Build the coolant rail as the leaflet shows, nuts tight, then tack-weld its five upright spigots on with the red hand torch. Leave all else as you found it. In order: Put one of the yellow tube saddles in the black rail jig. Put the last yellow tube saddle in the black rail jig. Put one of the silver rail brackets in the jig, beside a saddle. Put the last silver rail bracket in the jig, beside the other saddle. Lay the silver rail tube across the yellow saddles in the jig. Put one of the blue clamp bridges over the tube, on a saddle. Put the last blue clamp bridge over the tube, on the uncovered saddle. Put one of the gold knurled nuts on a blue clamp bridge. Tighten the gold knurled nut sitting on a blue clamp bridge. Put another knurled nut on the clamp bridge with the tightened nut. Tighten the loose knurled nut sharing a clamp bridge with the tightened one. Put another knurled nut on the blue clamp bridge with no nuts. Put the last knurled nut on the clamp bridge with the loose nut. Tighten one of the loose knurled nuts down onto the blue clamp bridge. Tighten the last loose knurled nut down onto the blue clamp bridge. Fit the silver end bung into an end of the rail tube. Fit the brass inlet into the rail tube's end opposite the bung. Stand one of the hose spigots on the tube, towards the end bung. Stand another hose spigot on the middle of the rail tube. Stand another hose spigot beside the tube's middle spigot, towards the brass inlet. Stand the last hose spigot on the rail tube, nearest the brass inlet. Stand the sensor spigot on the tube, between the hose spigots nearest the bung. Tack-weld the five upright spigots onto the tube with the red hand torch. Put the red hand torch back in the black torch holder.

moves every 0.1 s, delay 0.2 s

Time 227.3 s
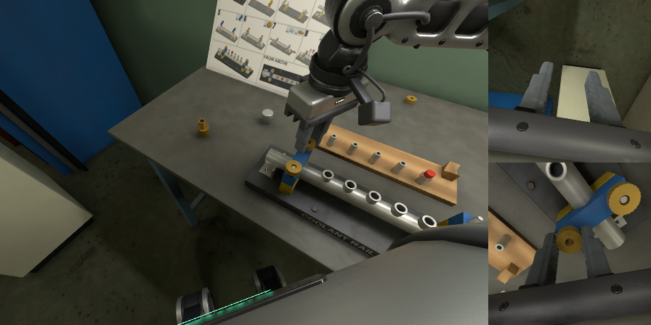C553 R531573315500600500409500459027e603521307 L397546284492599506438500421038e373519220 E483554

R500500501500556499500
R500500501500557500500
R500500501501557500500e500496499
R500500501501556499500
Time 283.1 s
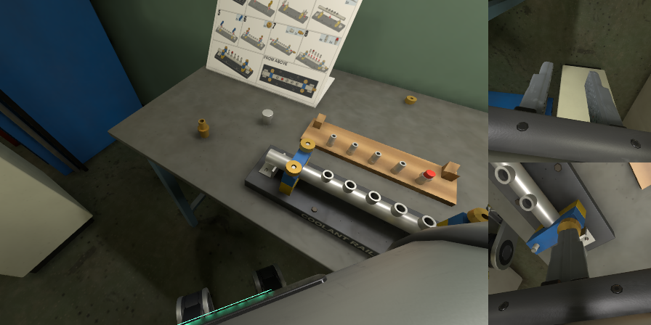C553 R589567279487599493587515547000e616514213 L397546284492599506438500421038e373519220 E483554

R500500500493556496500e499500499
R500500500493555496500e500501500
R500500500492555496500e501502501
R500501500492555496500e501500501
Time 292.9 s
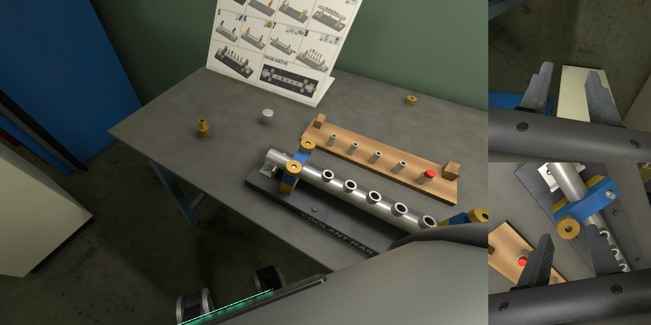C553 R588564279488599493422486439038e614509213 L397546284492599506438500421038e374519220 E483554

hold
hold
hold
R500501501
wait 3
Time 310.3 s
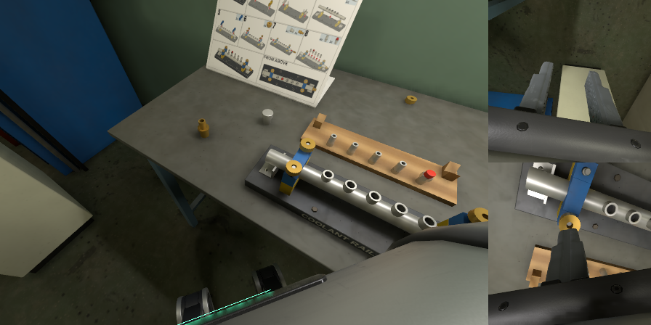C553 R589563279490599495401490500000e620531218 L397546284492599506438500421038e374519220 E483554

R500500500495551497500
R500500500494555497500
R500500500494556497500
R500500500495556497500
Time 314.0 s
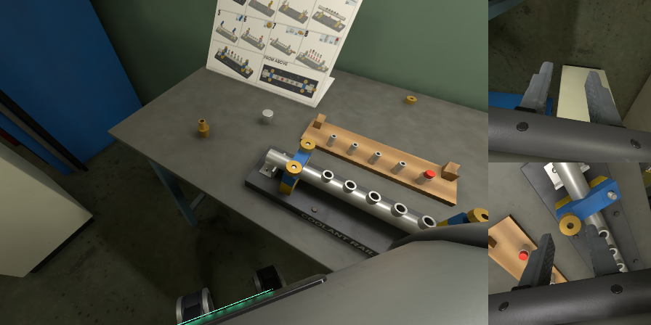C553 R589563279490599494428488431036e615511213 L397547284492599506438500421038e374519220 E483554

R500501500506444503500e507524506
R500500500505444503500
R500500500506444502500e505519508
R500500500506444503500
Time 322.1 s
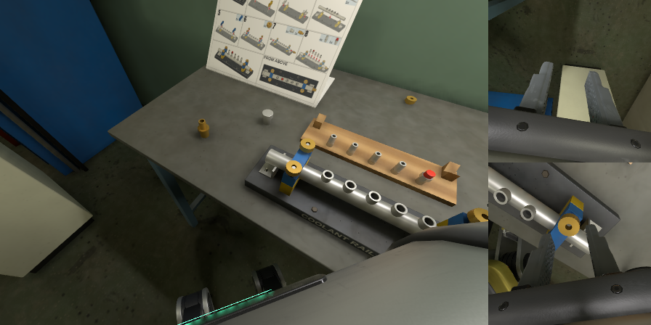C553 R589563279490599495592512537036e620529217 L397546284492599506438500421038e373519220 E483554

R500500500506444503500e500498500
R500500500506445503500e499499500
R500500500506445503500e500498500
R500500500505444503500e501500502
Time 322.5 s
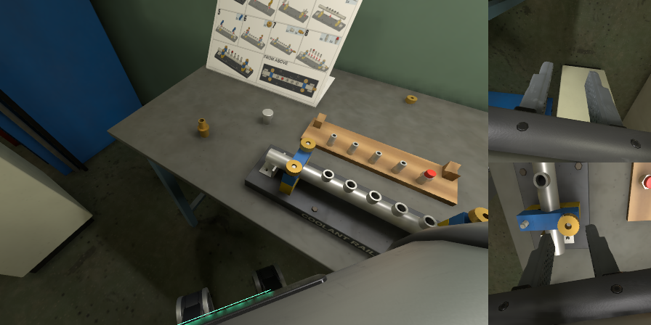C553 R589563279490599495532508594036e620528217 L397546284492599506438500421038e374519220 E483554

R500500500505444503500e501500502
R500500500506444504500e500503501
R500500500506444504500e500499499
R500500500506445503500e500498499
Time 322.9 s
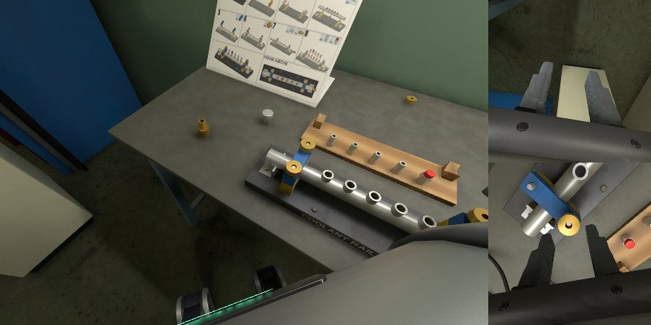C553 R589563279490599494449500586036e620528218 L397546284492599506438500421038e373519220 E483554

R500500500506445503500e500499500
R500500500505448503500
R500500500503468502500
R500500500501489500464
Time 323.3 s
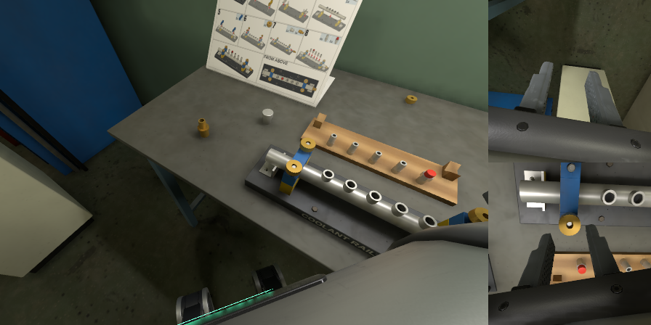C553 R589563279489599494402491519036e620528217 L397546284492599506438500421038e374519220 E483554

hold
hold
hold
R500500500500504500500
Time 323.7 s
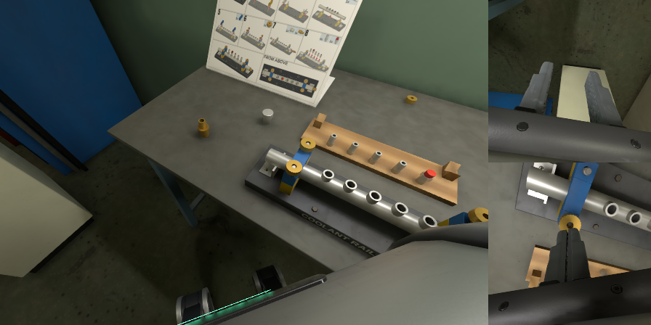C553 R589563279490599494401490500000e620530218 L397546284492599506438500421038e374519220 E483554

R500500500498524499500
R500500500495545498500
R500500500494554497500
R500500500494556497500
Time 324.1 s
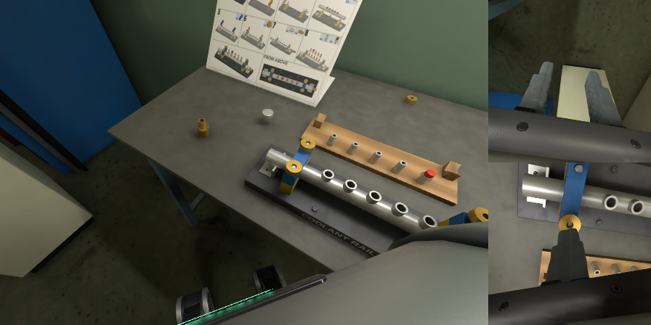C553 R589563279490599494402491516000e620528217 L397546284492599506438500421038e373519220 E483554

R500500500494556497500e495481492
R500500500495555496500
R500500500494555496500e495482495
R500500500494556497500e497491498
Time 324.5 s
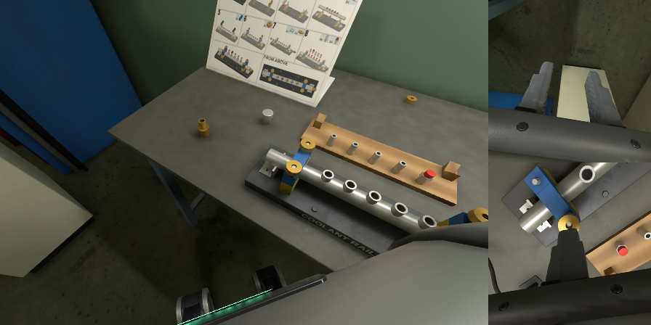C553 R589563279489599494456501590000e618519215 L397546284492599506438500421038e374519220 E483554

R500500500495556497500e500504499
R500500500495555497500e499500499
R500500500494555497500e500499500
R500500500494556497500e499498500
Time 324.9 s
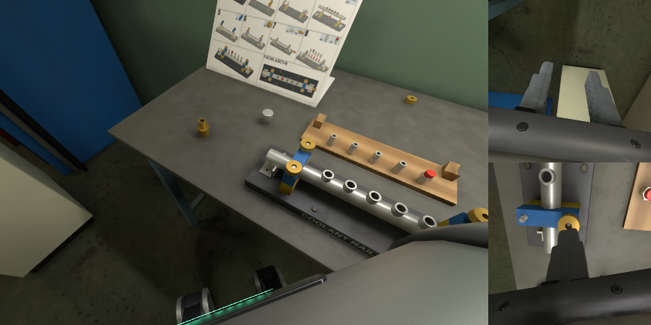C553 R589563279490599494529508595000e616515214 L397546284492599506438500421038e374519220 E483554

R500500500494556497500e500500500
R500500500494556497500e501503501
R500500500494555496500e501501500
R500500500494555496500e500499500
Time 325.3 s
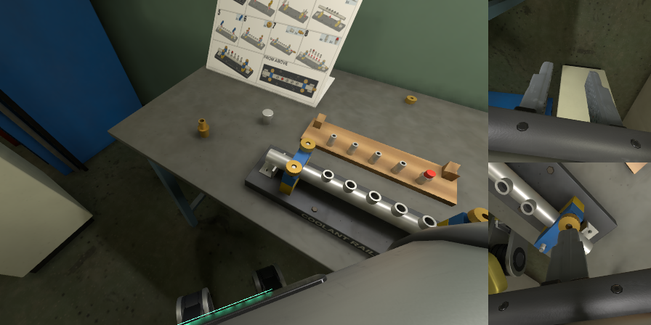C553 R589563279489599494595512530000e616514213 L397546284492599506438500421038e374519220 E483554

R500500500494556497500e500501499
R500500500495556497500e499501499
R500500500494555497500e501503500
R500500500494555497500e500499501
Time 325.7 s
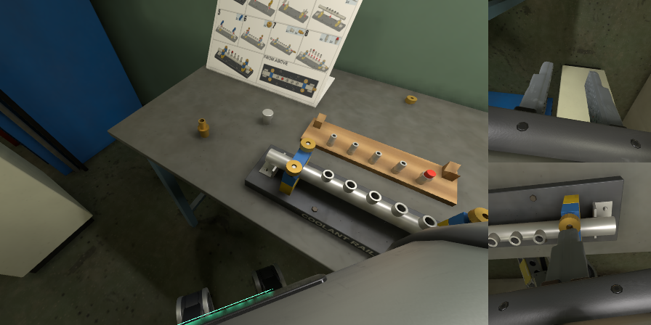C553 R589563279489599494585506447000e616515214 L397546284492599506438500421038e374519220 E483554

R500500500494556497500e499498500
R500500500494556496500e500499500
R500500500494556497500e499498501
R500500500494555497500e501502501
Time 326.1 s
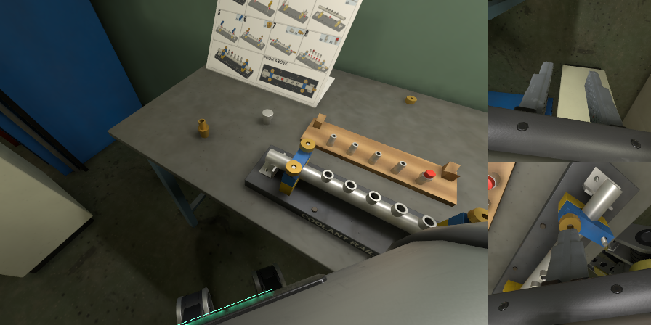C553 R589563279489599495516496401000e616515213 L397546284492599506438500421038e374519220 E483554

R500500500494555497500e499496500
R500500500494552497500
R500500500496532498500
R500500500499511499500
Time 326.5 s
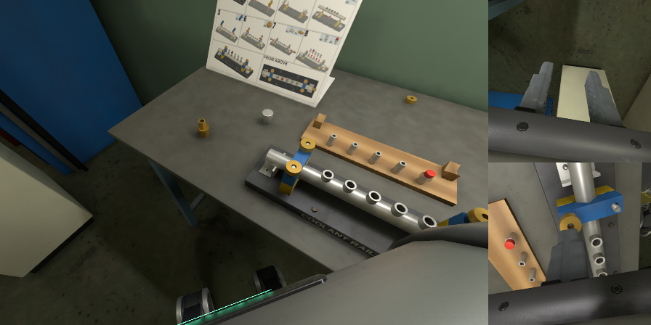C553 R589563279489599494437489423000e616514213 L397546284492599506438500421038e373519220 E483554

hold
R500500500
hold
hold
R500500500500500500536
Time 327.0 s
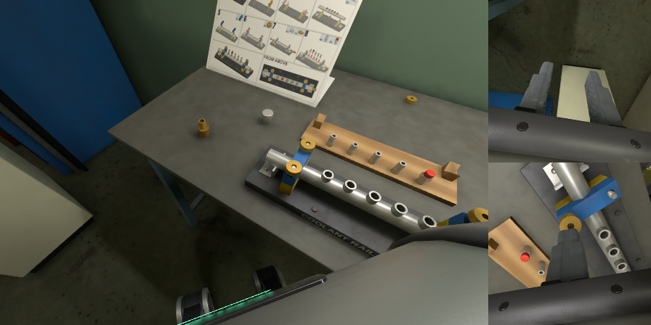C553 R589563279490599494423489437000e614510213 L397546284492599506438500421038e374519220 E483554

hold
hold
hold
hold
hold
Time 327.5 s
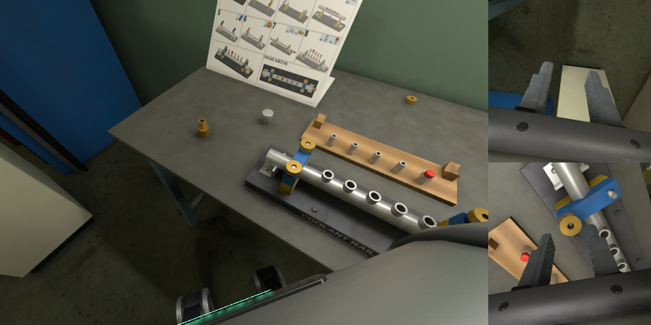C553 R589563279490599494423489437036e614510213 L397546284492599506438500421038e374519220 E483554

R500500500501492501500
R500500500502478502500e504511501
R500501500502477501500
R500501500501489500500
R500500500501497500464
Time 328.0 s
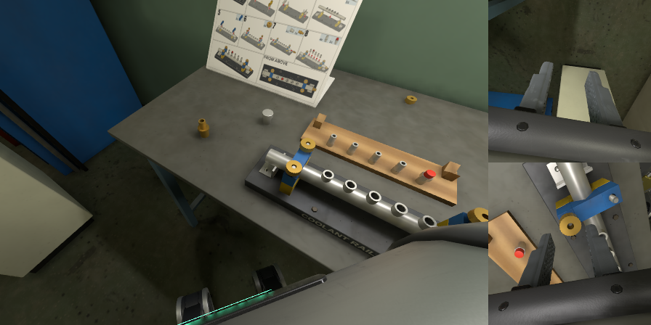C553 R589563279489599494434489426036e615512213 L397546284492599506438500421038e374519220 E483554

hold
hold
hold
R500500500499508500500
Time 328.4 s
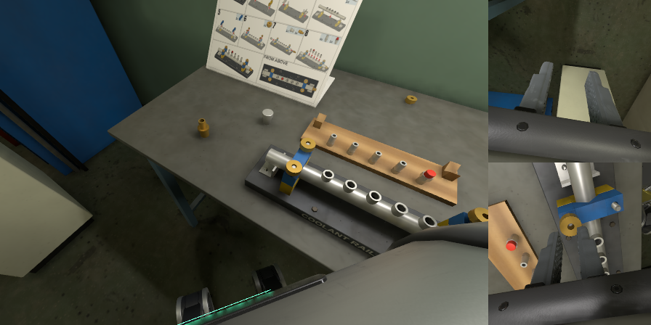C553 R589563279490599495442490419003e615513213 L397546284492599506438500421038e374519220 E483554

R500500500497522499500e498492500
R500500500497523499500
R500500500499512499500
hold
